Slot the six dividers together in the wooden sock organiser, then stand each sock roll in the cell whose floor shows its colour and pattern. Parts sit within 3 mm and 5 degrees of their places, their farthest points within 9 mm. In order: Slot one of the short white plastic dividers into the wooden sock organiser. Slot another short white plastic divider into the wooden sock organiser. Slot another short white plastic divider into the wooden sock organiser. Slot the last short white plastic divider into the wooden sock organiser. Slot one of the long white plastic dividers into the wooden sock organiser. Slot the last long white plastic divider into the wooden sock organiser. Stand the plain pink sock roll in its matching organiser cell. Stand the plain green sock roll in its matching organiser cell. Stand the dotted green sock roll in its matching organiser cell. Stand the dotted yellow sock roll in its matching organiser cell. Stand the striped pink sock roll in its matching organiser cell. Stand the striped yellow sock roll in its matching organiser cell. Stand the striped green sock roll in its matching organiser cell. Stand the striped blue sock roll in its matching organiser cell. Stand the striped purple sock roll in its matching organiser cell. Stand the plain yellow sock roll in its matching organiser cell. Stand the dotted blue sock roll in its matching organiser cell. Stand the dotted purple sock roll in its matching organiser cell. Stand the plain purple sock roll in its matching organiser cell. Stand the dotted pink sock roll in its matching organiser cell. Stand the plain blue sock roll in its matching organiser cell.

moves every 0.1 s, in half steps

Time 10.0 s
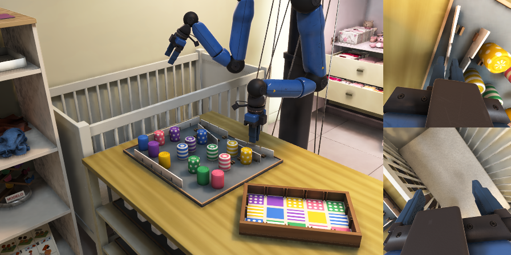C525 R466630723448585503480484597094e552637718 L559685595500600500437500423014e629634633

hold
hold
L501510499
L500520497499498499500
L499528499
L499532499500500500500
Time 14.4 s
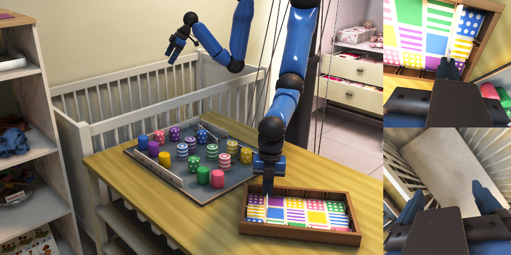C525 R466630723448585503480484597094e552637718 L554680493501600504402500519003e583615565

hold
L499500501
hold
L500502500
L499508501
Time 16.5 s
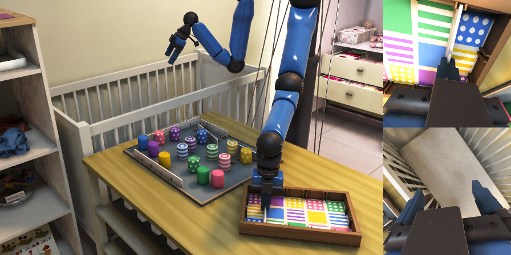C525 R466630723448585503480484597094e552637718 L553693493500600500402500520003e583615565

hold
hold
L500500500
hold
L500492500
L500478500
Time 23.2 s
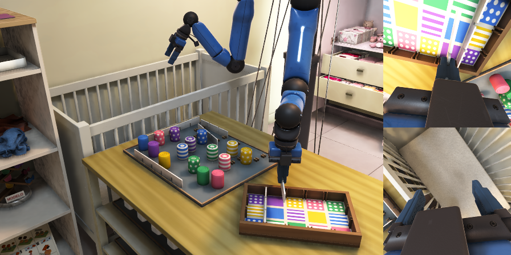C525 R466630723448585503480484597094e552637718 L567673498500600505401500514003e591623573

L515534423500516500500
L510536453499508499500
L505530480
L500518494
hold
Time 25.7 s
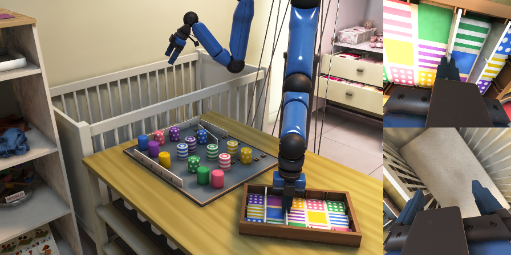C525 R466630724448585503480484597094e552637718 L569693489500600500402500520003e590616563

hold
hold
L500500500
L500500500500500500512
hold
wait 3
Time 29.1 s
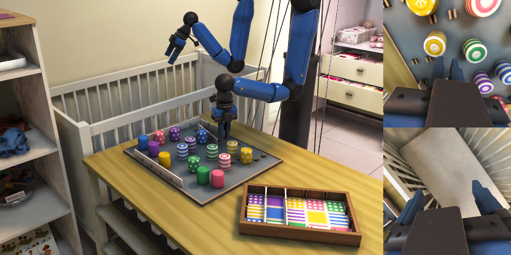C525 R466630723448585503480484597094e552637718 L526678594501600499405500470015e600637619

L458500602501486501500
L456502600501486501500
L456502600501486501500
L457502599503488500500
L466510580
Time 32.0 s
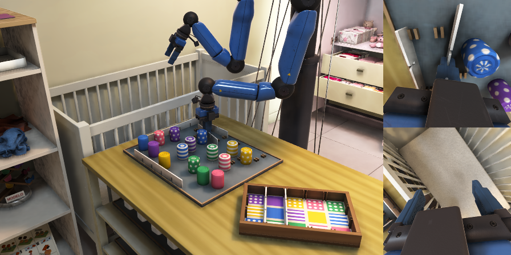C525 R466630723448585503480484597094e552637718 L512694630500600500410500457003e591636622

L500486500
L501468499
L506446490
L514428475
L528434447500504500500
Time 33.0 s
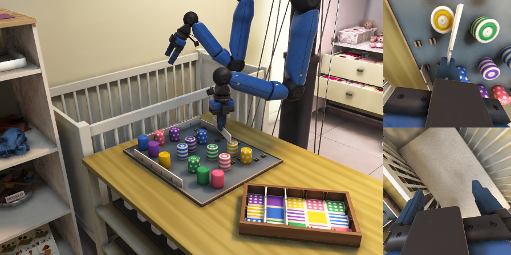C525 R465630723448585503480484597094e552637718 L527675600499600502405500468003e601638619

L550502402500514500500
L550502402499514499500
L551500401499514499500
L551500401499514499500
L551502401499514499500
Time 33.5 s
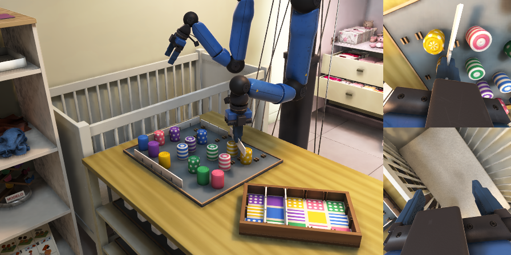C525 R466630723448585503480484597094e552637718 L541675573499600502402500481003e603638618

L551502404500512500500
L550500402500512500500
L551500401499514499500
L551502401500514497500
L551502401501514499500
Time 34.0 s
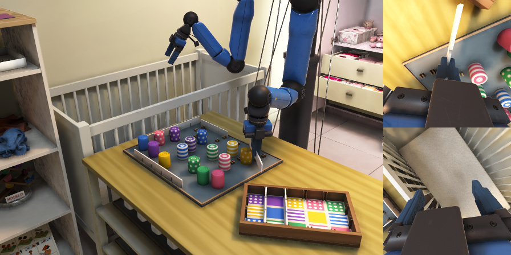C525 R466630723448585503480484597094e552637718 L554675546500600504400500494003e598637610

L551500401500514500500
L551500401499514499500
L551500401499514499500
L551500401500514500500
L551500401500514500500
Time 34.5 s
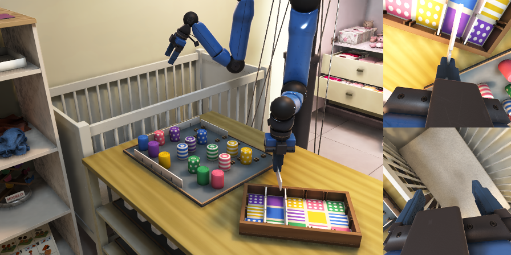C525 R466630723448585503480484597094e552637718 L568675519500600505400499507003e595632592

L551500401499514499500
L551500401499514499500
L551502404501514499500
L547508408500510500500
L541516418499506499500
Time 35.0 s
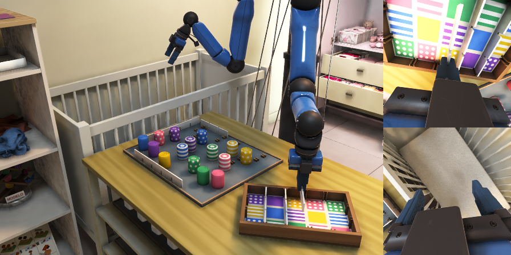C525 R466630723448585503480484597094e552637718 L582677493501600505402500518003e596622570

L528520445499504499500
L515520471
L506512490
L500502497
hold
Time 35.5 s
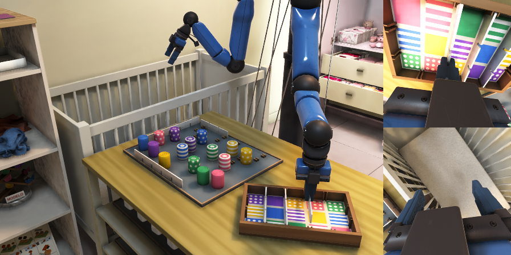C525 R466630723448585503480484597094e552637718 L585680487501600505402500520003e597617563

hold
L500506500
L500514500
L500518500
L500516500
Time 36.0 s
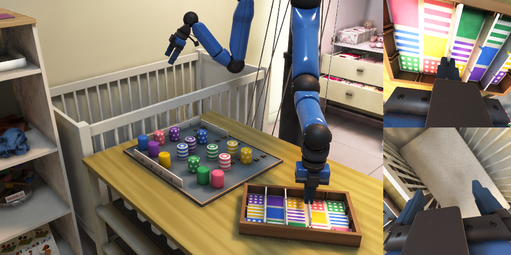C525 R466630723448585503480484597094e552637718 L585683487501600505402500520003e597616563

L499512499
L498508496
L500508497499500501500
L500512500496500502500
L500524503493500502500
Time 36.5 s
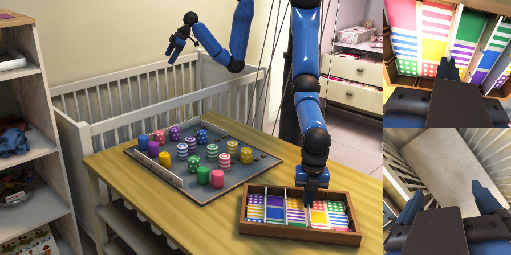C525 R466630723448585503480484597094e552637718 L585686486501600503402500520003e597616563

L500534503493500502500
L500532503
L501524501
L500512500
hold
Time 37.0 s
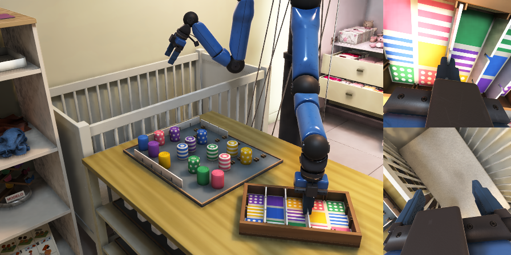C525 R466630724448585503480484597094e552637718 L585693487500600500402500520003e597617564

hold
L500504500500500500512
hold
hold
hold
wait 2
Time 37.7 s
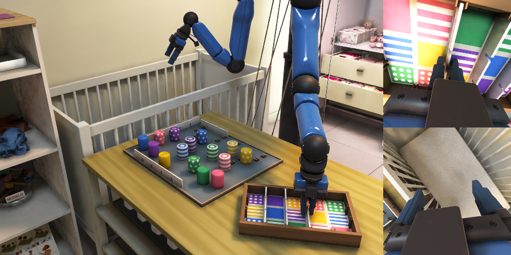C525 R466630723448585503480484597094e552637718 L585694487500600501402500520015e597617564

L500490500
L500476500
L499458504
L496440510
L488440532500498500500
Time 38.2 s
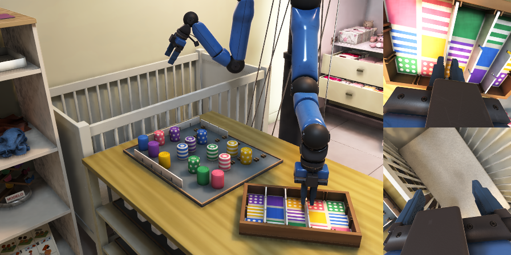C525 R466630723448585503480484597094e552637718 L584683488500600500402500519015e597619566

L472456564500492500500
L463478590501488499500
L459492600501484499500
L458500604501482501500
L458502604501482501500
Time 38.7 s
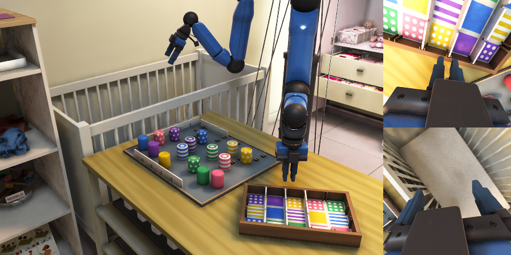C525 R465630724448585503480484597094e552637718 L574678514500600500400500506015e596631587

L458502602500484500500
L458502602500484500500
L458502602503482500500
L459502603503482500500
L458502604501482501500
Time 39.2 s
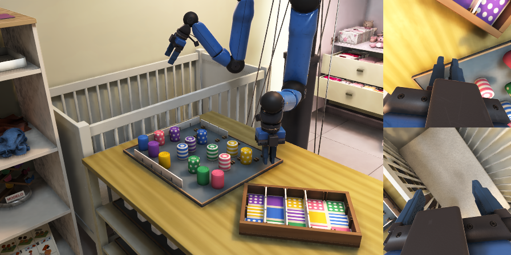C525 R465630723448585503480484597094e552637718 L562678542501600500401501489015e600637608

L456502603501482501500
L458500602501484501500
L458500602501484501500
L458502602501482501500
L458502602501482501500
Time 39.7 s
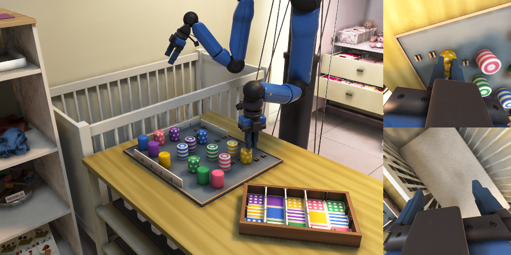C525 R466630723448585503480484597094e552637718 L551678570500600500404500473015e607638622

L456502603501482501500
L456502603501482501500
L458502602501484501500
L458500602503484500500
L458502602503482500500
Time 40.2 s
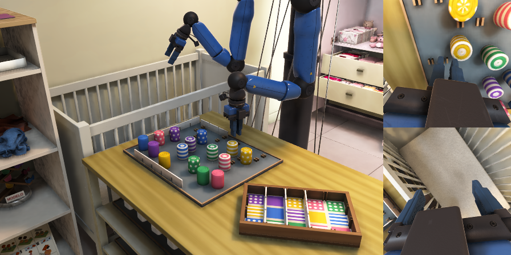C525 R466630723448585503480484597094e552637718 L540678596500600500409500459015e613637623

L456502603501482501500
L456500603501482501500
L456500603501482501500
L456502603503484500500
L456504603503484500500
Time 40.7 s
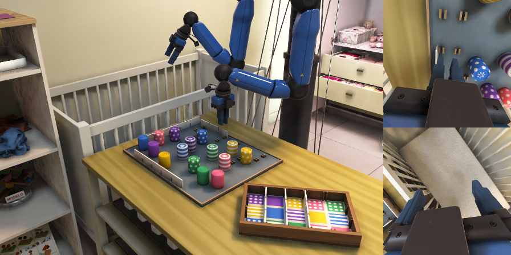C525 R466630723448585503480484597094e552637718 L528678627500600500418500443015e606638620

L457512599500484500500
L461522591500488500500
L471528571501492501500
L482528541
L492522517
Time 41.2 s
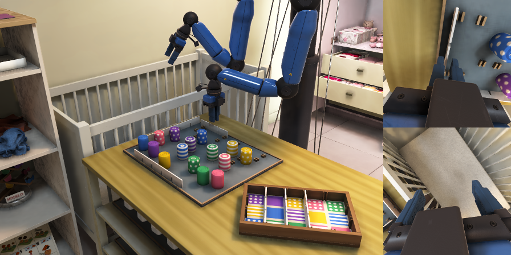C525 R465630724448585503480484597094e552637718 L520684645500600499423500437015e596637623

hold
L500502500
hold
hold
L499512499
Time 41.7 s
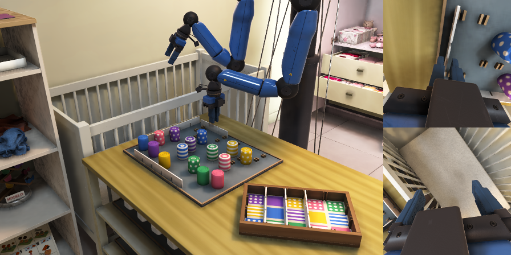C525 R466630723448585503480484597094e552637718 L520685645500600500423500437015e596637623

L499524499
L501530499
L501532499
L500526500
L500518500
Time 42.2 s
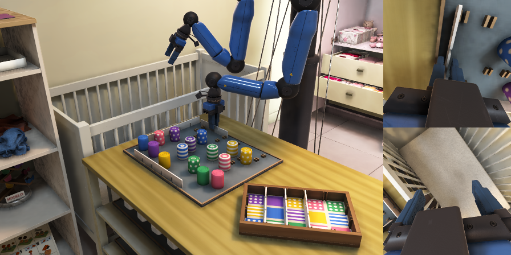C525 R466630723448585503480484597094e552637718 L520693645500600500423500437015e597637623

L500508500
hold
L500500500500500500485
hold
hold
hold
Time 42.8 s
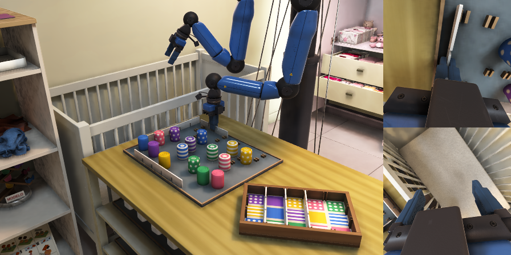C525 R466630723448585503480484597094e552637718 L520694645500600500423500437003e597637623

hold
hold
L500486500
L501468499
L505446491
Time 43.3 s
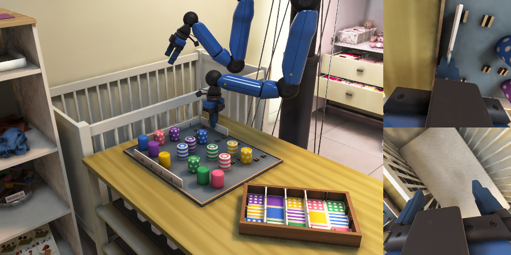C525 R465630723448585503480484597094e552637718 L520689645500600500423500437003e597637623

L513430477
L525436450501504499500
L537452426501510499500
L544470411500514500500
L548484407499516501500
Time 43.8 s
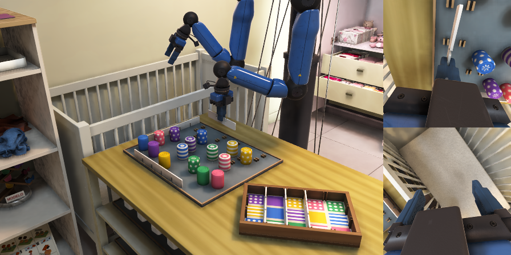C525 R465630723448585503480484597094e552637718 L529676627499600501418500443003e605638621

L548494404499516499500
L548498404499516499500
L548500404499516501500
L550502402499516501500
L550502402499516499500
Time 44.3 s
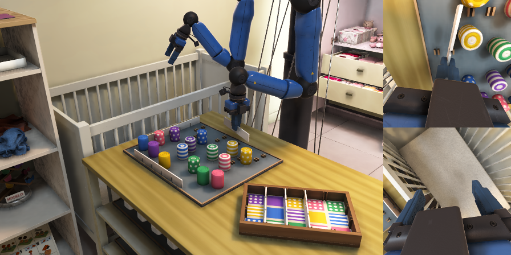C525 R466630723448585503480484597094e552637718 L542675600499600502410500456003e616637623

L548502404499516499500
L547502402499516499500
L548500401499518499500
L550500402499518499500
L548502404499516499500
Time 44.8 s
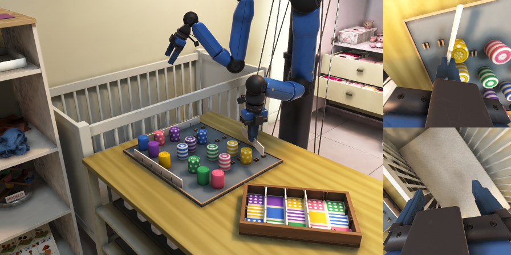C525 R465630723448585503480484597094e552637718 L555675574499600503404500471003e612637626

L548502404500516500500
L550500402500516500500
L550500402499516499500
L548500401499516499500
L548500401499516499500
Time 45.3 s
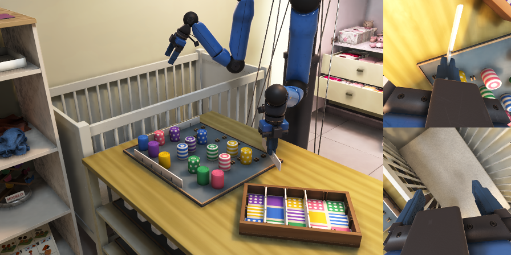C525 R465630723448585503480484597094e552637718 L569675547499600503401500486003e604638616

L550500402499518499500
L550502402500518500500
L550500402500516500500
L550500402499516499500
L550500402500516497500
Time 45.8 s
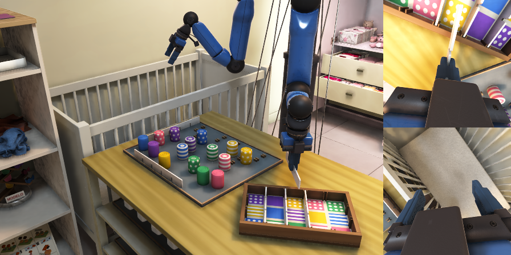C525 R466630723448585503480484597094e552637718 L582675520500600504400500502003e600634596

L550500402501516499500
L548500404500516500500
L548500404499516499500
L548502404499516499500
L546508410500512500500
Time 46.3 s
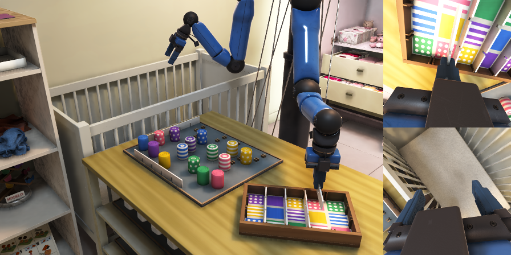C525 R466630723448585503480484597094e552637718 L596676494501600505401500517003e601624573

L541514421499508501500
L527518446497504500500
L513520474
L504512490
hold
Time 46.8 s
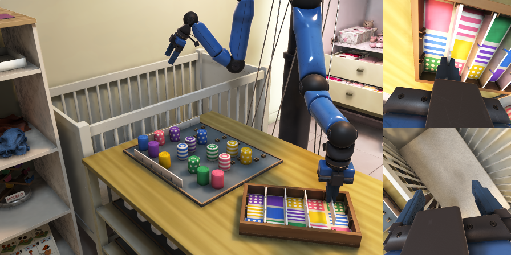C525 R466630723448585503480484597094e552637718 L601680484501600504402500519003e603615561

hold
hold
L500508500
L500514500
L500516500
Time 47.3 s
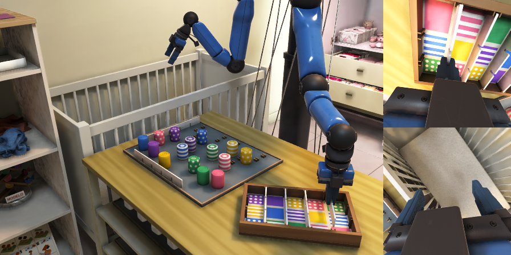C525 R466630723448585503480484597094e552637718 L601682484501600504402500519003e603615561

L500516500
L500512497
L500506494
L500508497
L500514500496500502500
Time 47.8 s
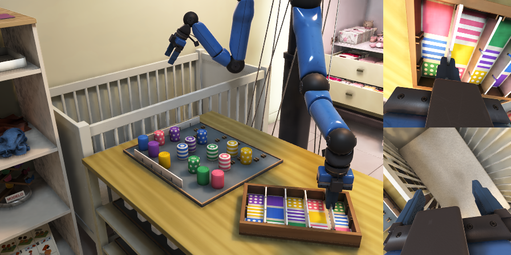C525 R466630723448585503480484597094e552637718 L600686483501600504402500519003e603614559

L500524503493500502500
L499534504493500502500
L500532503
L500524500
L500514500
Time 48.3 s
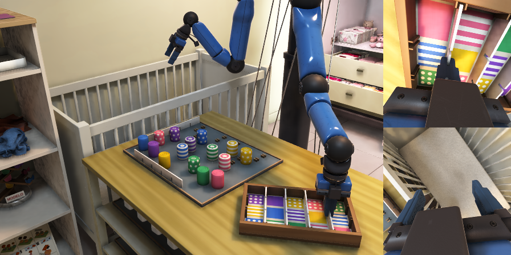C525 R466630723448585503480484597094e552637718 L601693483500600500402500520003e604616561

hold
hold
L499502501500500500512
hold
hold
L500502500
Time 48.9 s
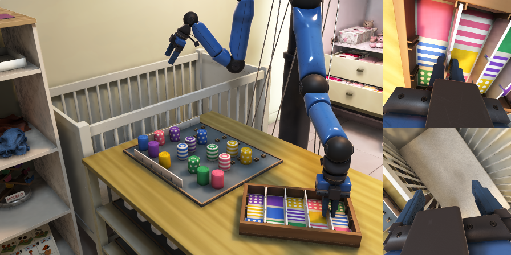C525 R466630723448585503480484597094e552637718 L600693484500600500402500520015e604616561

L500492500
L501478499
L501462501
L500448503
L487450518500502500500
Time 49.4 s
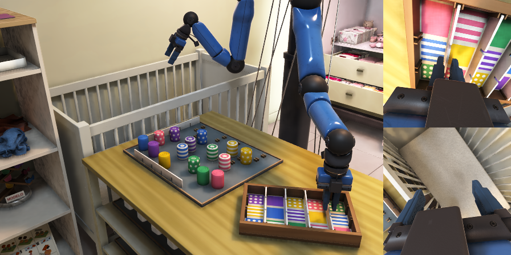C525 R466630723448585503480484597094e552637718 L601686484500600500402500520015e604617563

L467464540500504500500
R500500500 L450480562500506500500
L439492577500508500500
L434500583500510500500
L434502583503510500500
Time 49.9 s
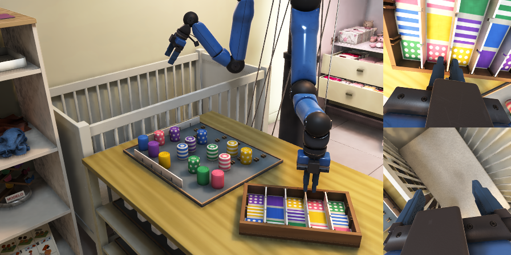C525 R466630723448585503480484597094e552637718 L587680501500600499403500526015e599628580

L435502584503510500500
L435502584500510500500
L434500583500510500500
L434500583501512501500
L435500582501512501500
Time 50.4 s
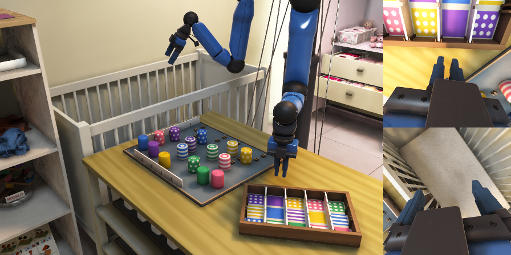C525 R466630723448585503480484597094e552637718 L569680524500600499407501536015e597634598

L435500582501510501500
L435500582501510501500
L435502582501510501500
L434502583501510501500
L434500583500510500500
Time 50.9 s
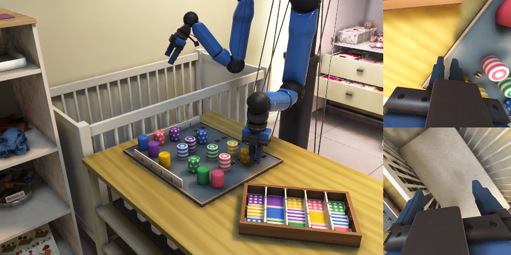C525 R466630723448585503480484597094e552637718 L551680547500600500411500545015e598637610

L435500582500510500500
L437500583501510501500
L435500582501510501500
L434500580501510501500
L432500582501510501500
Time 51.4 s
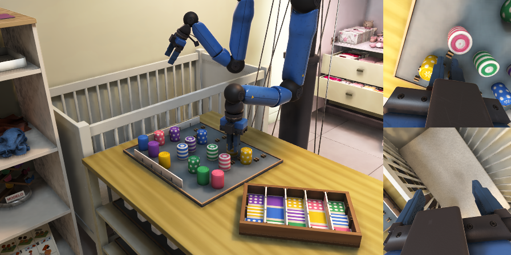C525 R466630723448585503480484597094e552637718 L533680570500600499415501553015e597637615

L432500582501510501500
L432500582501512501500
L434500583501512501500
L434500583501510501500
L432498582501510501500
